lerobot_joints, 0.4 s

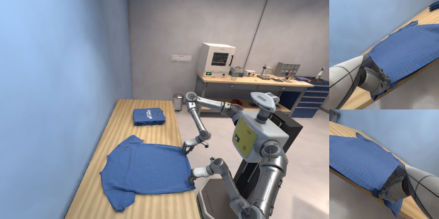R joints 91 43 -105 133 -152 84 -55, 494 -96 24, 20 5 -98, 98 0 20, 0, tips 17 45 135, 18 60 136, 5 56 135, -11 52 132. L joints 54 59 -95 142 0 -87 109, 494 148 23, 20 -5 -98, -98 0 -20, 0, tips 17 -43 135, 27 -55 136, 6 -56 135, -11 -51 131. Torso joints 658. Base. Camera 800 789 963, -9 -86 -50, -100 6 7
{"right_j1.pos": 90.6, "right_j2.pos": 43.2, "right_j3.pos": -105.3, "right_j4.pos": 133.2, "right_j5.pos": -152.5, "right_j6.pos": 83.7, "right_j7.pos": -54.8, "right_grip.pos": 0, "right_thumb_x.pos": 17.5, "right_thumb_y.pos": 44.6, "right_thumb_z.pos": 135.2, "right_index_x.pos": 18.1, "right_index_y.pos": 59.7, "right_index_z.pos": 135.5, "right_middle_x.pos": 5.1, "right_middle_y.pos": 56.1, "right_middle_z.pos": 134.7, "right_ring_x.pos": -11.3, "right_ring_y.pos": 52.2, "right_ring_z.pos": 131.6, "left_j1.pos": 54.5, "left_j2.pos": 58.6, "left_j3.pos": -94.6, "left_j4.pos": 141.7, "left_j5.pos": -0.1, "left_j6.pos": -86.6, "left_j7.pos": 108.7, "left_grip.pos": 0, "left_thumb_x.pos": 17.2, "left_thumb_y.pos": -43.0, "left_thumb_z.pos": 134.8, "left_index_x.pos": 26.9, "left_index_y.pos": -54.6, "left_index_z.pos": 135.8, "left_middle_x.pos": 5.6, "left_middle_y.pos": -55.6, "left_middle_z.pos": 135.5, "left_ring_x.pos": -11.3, "left_ring_y.pos": -51.4, "left_ring_z.pos": 131.5, "t1.pos": 658.4, "forward.pos": 0.0, "left.pos": 0.0, "turn_left.pos": 0.0}

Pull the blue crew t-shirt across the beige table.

{"right_j1.pos": 90.5, "right_j2.pos": 43.4, "right_j3.pos": -105.2, "right_j4.pos": 133.3, "right_j5.pos": -151.4, "right_j6.pos": 82.9, "right_j7.pos": -55.0, "right_grip.pos": 0, "right_thumb_x.pos": 22.1, "right_thumb_y.pos": 79.7, "right_thumb_z.pos": 117.6, "right_index_x.pos": 20.7, "right_index_y.pos": 39.7, "right_index_z.pos": 126.8, "right_middle_x.pos": 5.8, "right_middle_y.pos": 48.9, "right_middle_z.pos": 130.3, "right_ring_x.pos": -11.3, "right_ring_y.pos": 52.3, "right_ring_z.pos": 131.6, "left_j1.pos": 54.5, "left_j2.pos": 58.7, "left_j3.pos": -94.2, "left_j4.pos": 142.3, "left_j5.pos": 1.8, "left_j6.pos": -86.5, "left_j7.pos": 108.5, "left_grip.pos": 0, "left_thumb_x.pos": 21.6, "left_thumb_y.pos": -77.4, "left_thumb_z.pos": 118.1, "left_index_x.pos": 19.6, "left_index_y.pos": -34.7, "left_index_z.pos": 126.9, "left_middle_x.pos": 5.4, "left_middle_y.pos": -45.9, "left_middle_z.pos": 130.2, "left_ring_x.pos": -11.3, "left_ring_y.pos": -51.3, "left_ring_z.pos": 131.5, "t1.pos": 658.4, "forward.pos": 0.1, "left.pos": 0.0, "turn_left.pos": 0.0}
